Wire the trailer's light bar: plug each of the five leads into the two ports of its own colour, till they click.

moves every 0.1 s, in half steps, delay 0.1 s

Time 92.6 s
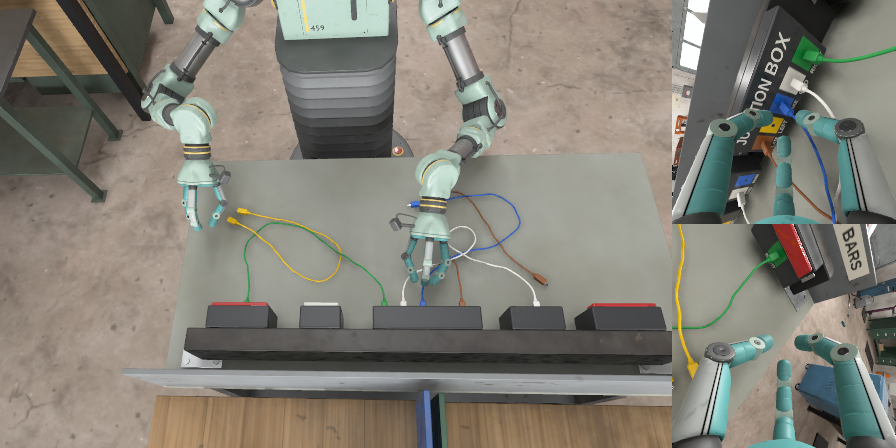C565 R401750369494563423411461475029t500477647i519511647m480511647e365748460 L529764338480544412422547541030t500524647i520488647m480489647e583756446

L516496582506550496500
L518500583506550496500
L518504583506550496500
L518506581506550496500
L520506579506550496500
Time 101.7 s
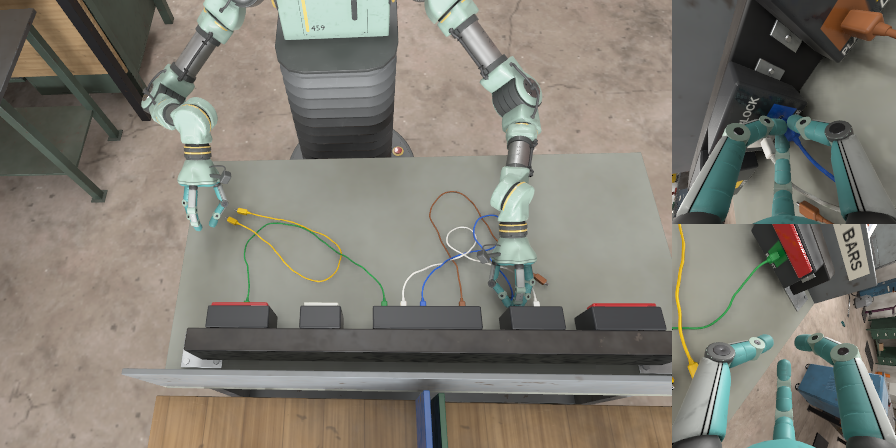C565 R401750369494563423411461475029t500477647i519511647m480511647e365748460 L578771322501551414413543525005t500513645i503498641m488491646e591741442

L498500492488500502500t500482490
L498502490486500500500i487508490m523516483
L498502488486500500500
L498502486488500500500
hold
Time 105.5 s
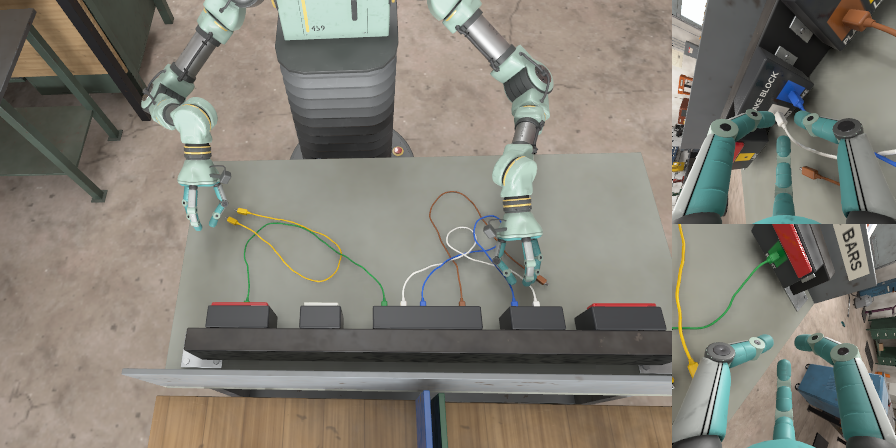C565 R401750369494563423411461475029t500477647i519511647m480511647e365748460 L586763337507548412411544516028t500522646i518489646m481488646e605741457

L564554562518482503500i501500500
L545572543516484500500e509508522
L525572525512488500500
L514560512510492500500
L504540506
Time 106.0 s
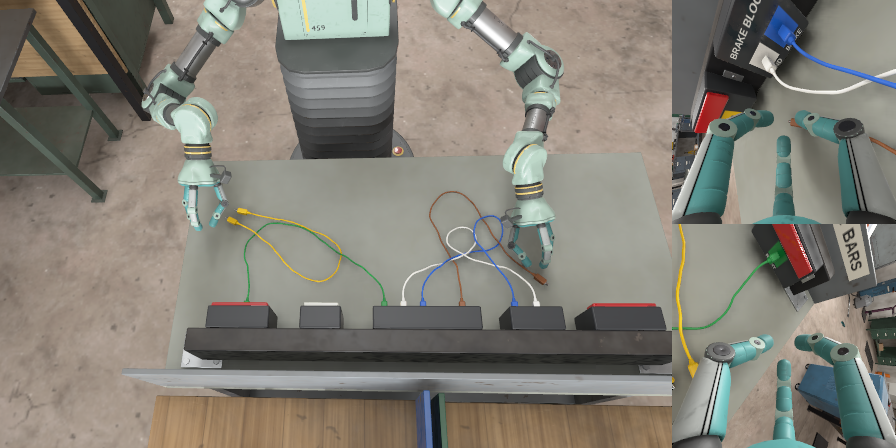C565 R402750369494563423411461475029t500477647i519511647m480511647e365748460 L597774347516557419409541511029t500523646i519489646m481488646e608742462

L502520504
L498506504500498500500
hold
hold
hold
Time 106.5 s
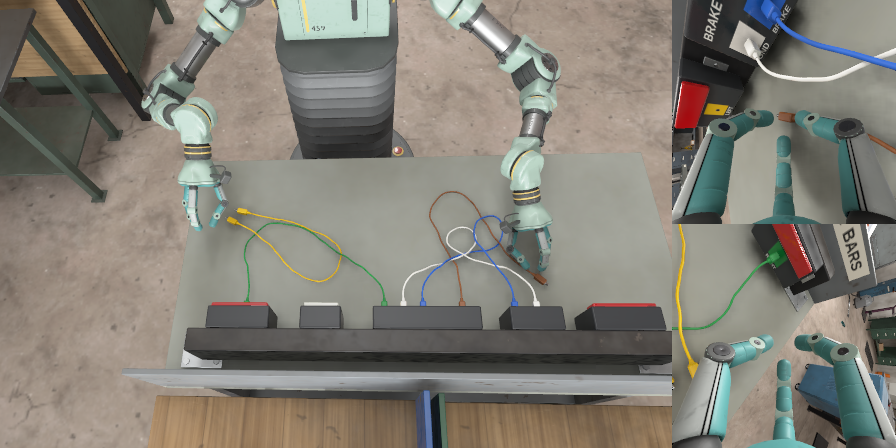C565 R402750369494563423411461475029t500477647i519511647m480511647e365748460 L597779347517558421409540511029t500523646i519489646m481488646e607744462

L502500490500492500500
L505504480500482500500
L505510470500474500500
L505516468500472500500
L505520474500478500500
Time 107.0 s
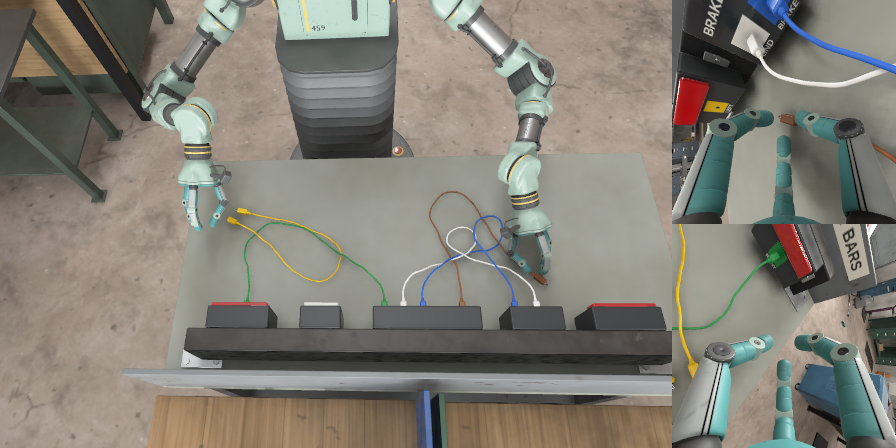C565 R401750369494563423411461475029t500477647i519511647m480511647e365748460 L598780344524559423408540502029t500523646i520489646m481488646e601747457

L505520482500484500500t500496500i497501500m503502500
L502516492t500488500i490505500m510506500
L500512498
L500508502t500497498i496503498m504503498
L500506502t500497497i495503496m506506495
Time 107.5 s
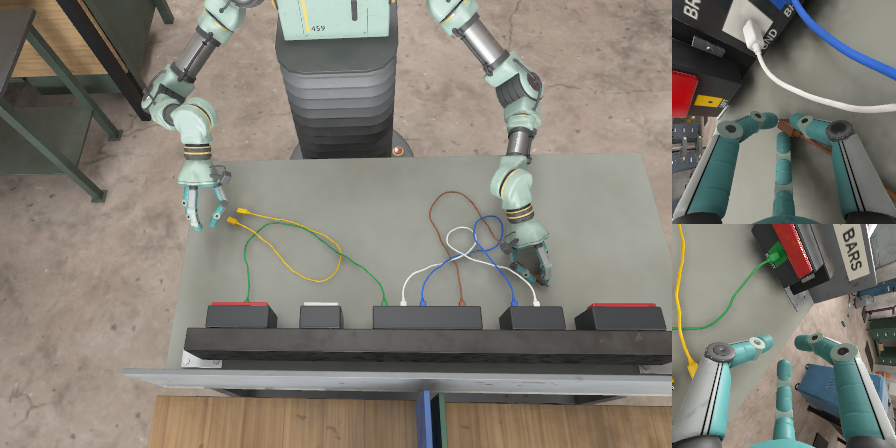C565 R401750369494563423411461475029t500477647i519511647m480511647e365748460 L599784341531559425409540494015t500515647i513492647m486491647e597749454

Lt500497497m506507495
Lt500494498i495503498
Li497502499m505507497
Lt500495499
Lm505508497
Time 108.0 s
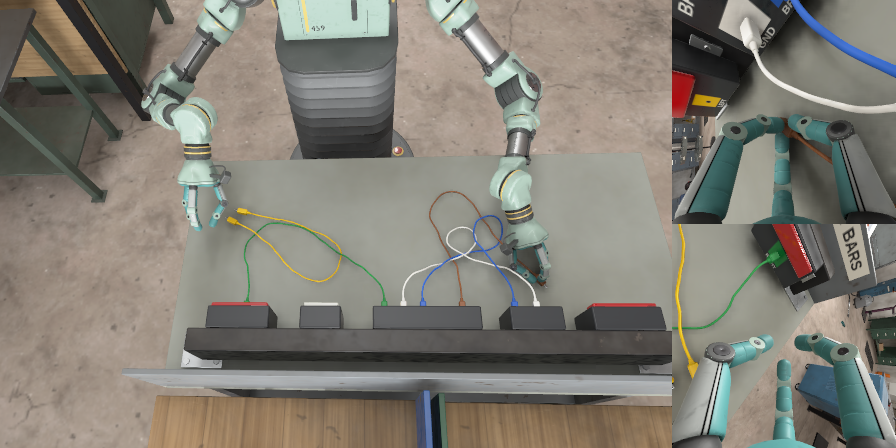C565 R401750369494563423411461475029t500477647i519511647m480511647e365748460 L599784341531559425409540494008t500514646i506496642m488490646e597750454

hold
L498494502t500494497i497502499m508511495
L496484502t500493496i496502498m509511494
L490464502
L480440503500504500500m508511494
L464420505498506498500e506476486
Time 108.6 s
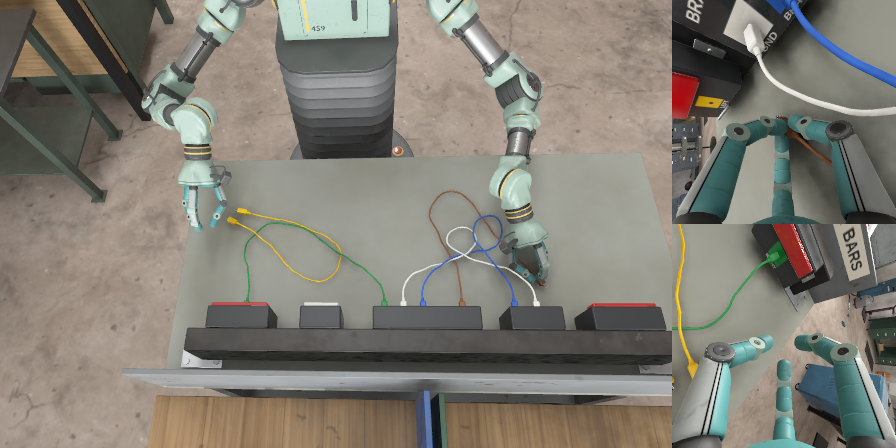C565 R402750369494563423411461475029t500477647i519511647m480511647e365748460 L598781341530559425409540494006t500514645i504498641m489491646e597749453

L440406504498510498500e503474482
L416410504498512500500e491482474
L394424505498512500500m507512494e475494467
L376446504498512500500e459508463
L366466506498512500500e447518460
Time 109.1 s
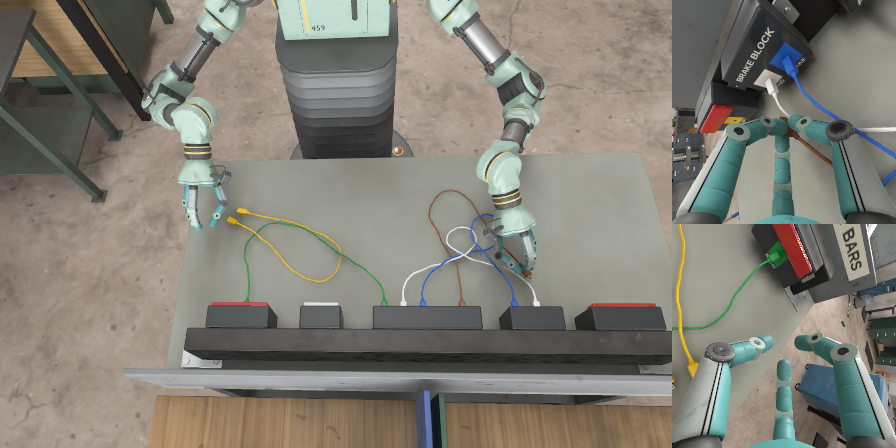C565 R401750369494563423411461475029t500477647i519511647m480511647e365748460 L581765341525558422409541501006t500514645i504498641m489491646e596746449

L362480506498512500500e439526462
L362490506498512500500e433528462
L360494506498512500500m507513494e429528462
L362494506498512500500e425524462
L360494506498512500500e421524464
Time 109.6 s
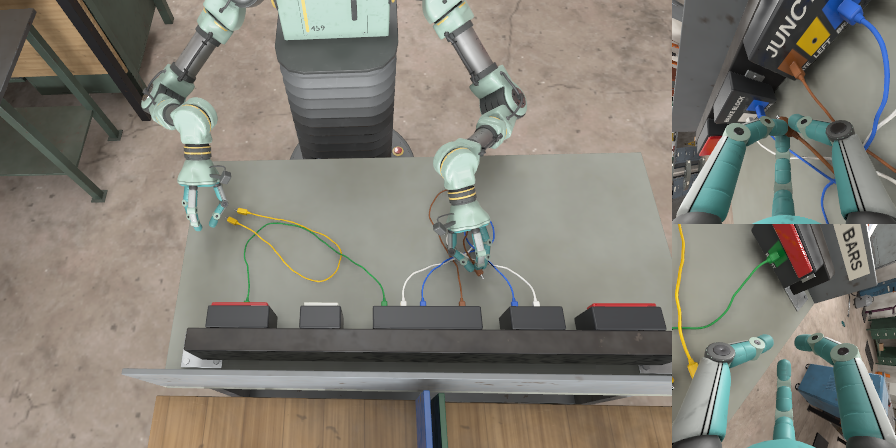C565 R401750369494563423411461475029t500477647i519511647m480511647e365748460 L553763342518557420409541508006t500515646i503498641m489492646e583751442

L362494506498512500500e417520464
L360494506498512500500e413518465
L360494508498512500500e411514465
L362494506498512500500
L362494506498514500500
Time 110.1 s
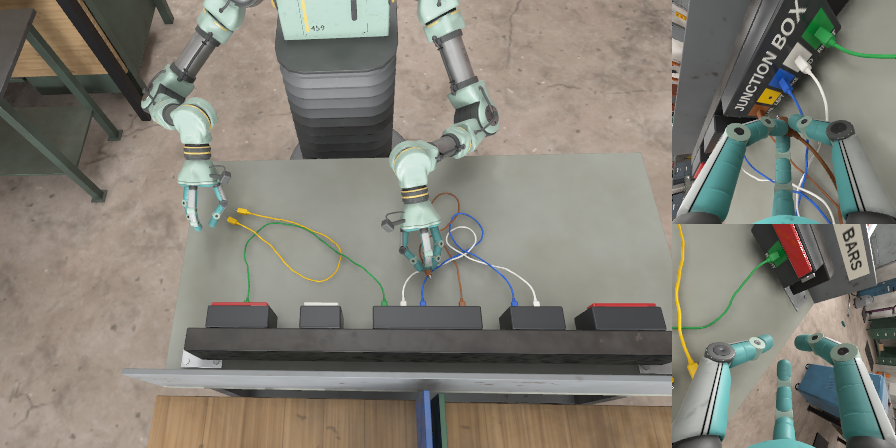C565 R401750369494563423411461475029t500477647i519511647m480511647e365748460 L527763342513556418410541514006t500515646i503498641m488492646e569755437

L362494506496514500500t500491496m506513494e407504471
L362494506496514500500e407498473
L362494506496512500500e405494475
L362494506498512500500e403490477
L364498502498512500500e403486479
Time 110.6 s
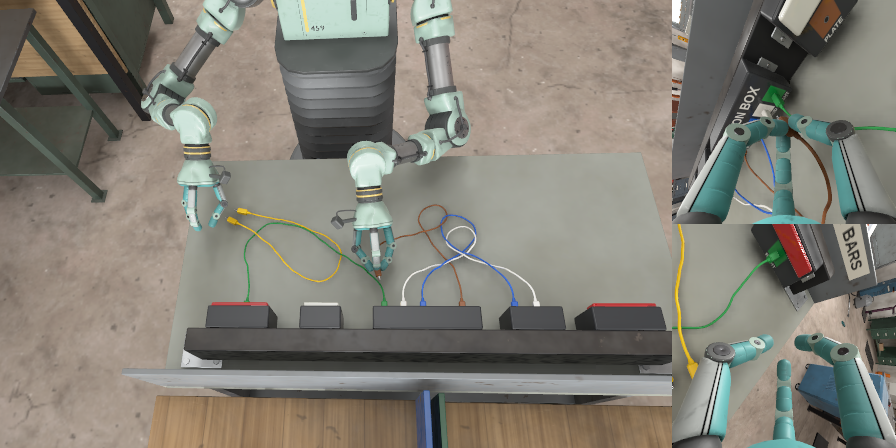C565 R401750369494563423411461475029t500477647i519511647m480511647e365748460 L496762343505554416412542522005t500515646i503498641m488492646e547756430

L366506494498512500500e405480479
L380520483498512500500e415474482
L403532469498512500500e430470482
L435536464498510500500
L465534467
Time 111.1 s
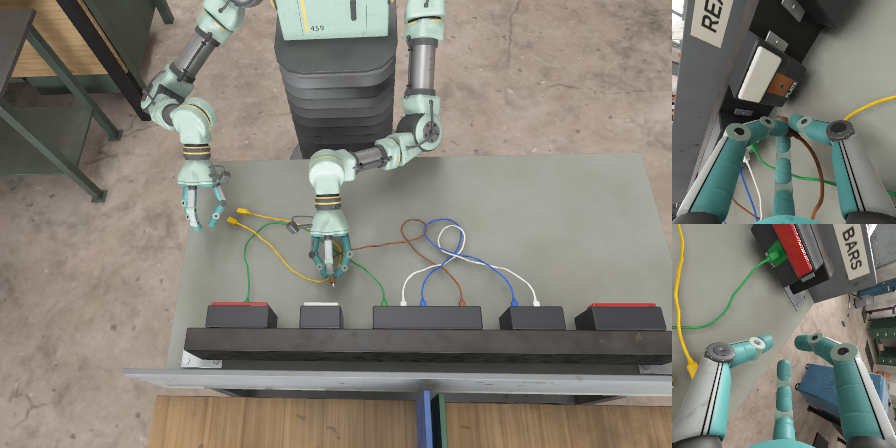C565 R401750369494563423411461475029t500477647i519511647m480511647e365748460 L473766338499553415414542528005t500515646i503498641m488492646e531751427

L485524476
L496514486
hold
hold
hold
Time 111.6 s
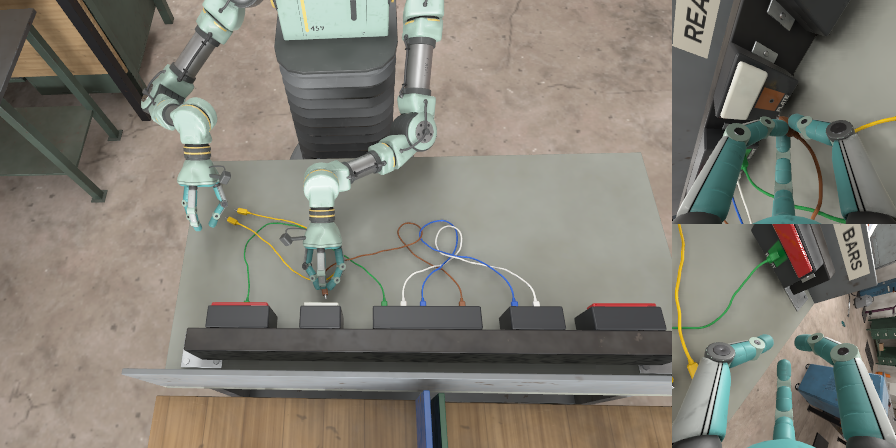C565 R401750369494563423411461475029t500477647i519511647m480511647e365748460 L471770335497553415414543529005t500515646i503498641m488492646e529750426

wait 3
L504496502
hold
hold
L502498492502506500500
L505498482504512500500
L505496474506518500500
L507496474508522500500
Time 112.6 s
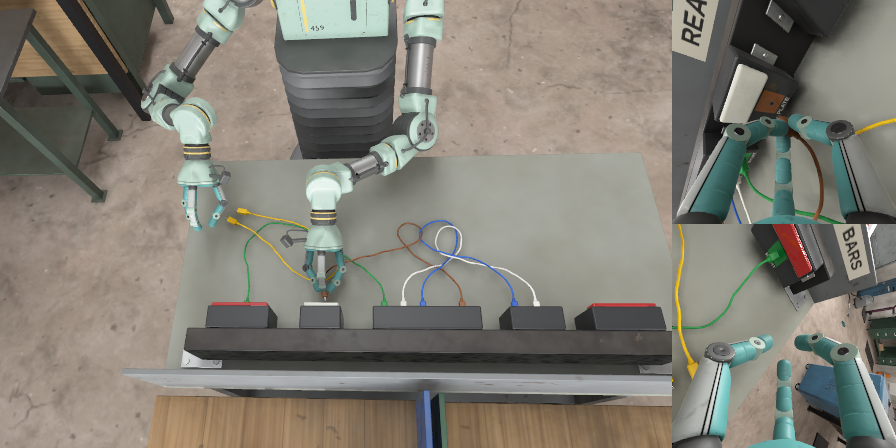C565 R401750369494563423411461475029t500477647i519511647m480511647e365748460 L471770332493554416416542534005t500515646i503498641m488492646e530748425

L505498476506520500500
L505496478506518500500
L503498482
L502496484
L502498484
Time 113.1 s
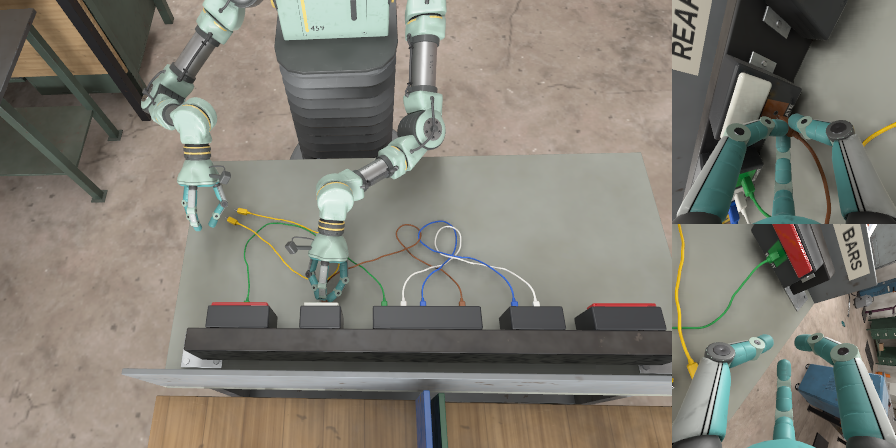C565 R401750369494563423411461475029t500477647i519511647m480511647e365748460 L471770328484558420420541545005t500515646i503498641m488492646e533744422

L503496482498500500500
L502496486492500500500
L502496494484500502500t501493497e502504502
hold
Lt501492497m509509494
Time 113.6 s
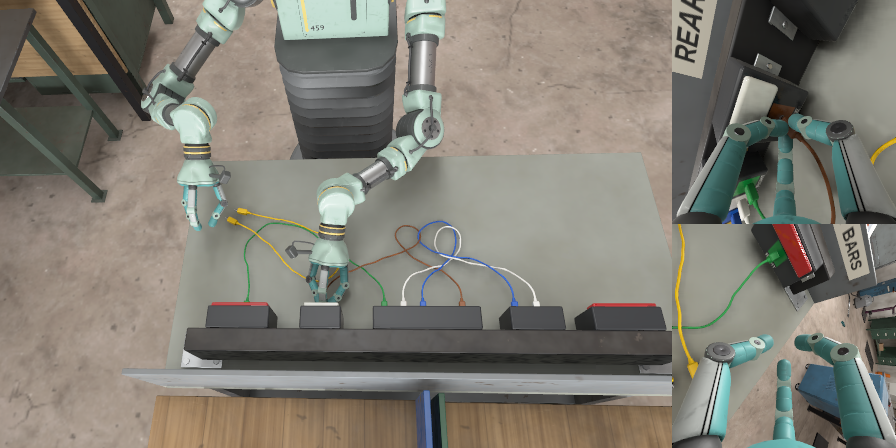C565 R401750369494563423411461475029t500477647i519511647m480511647e365748460 L471770325484553417420543542006t500515646i503498641m486495646e533743422

L502498500496500500500
hold
L502498500498500500500
hold
hold
L502500496496500500500t501487493i494504496m517512489
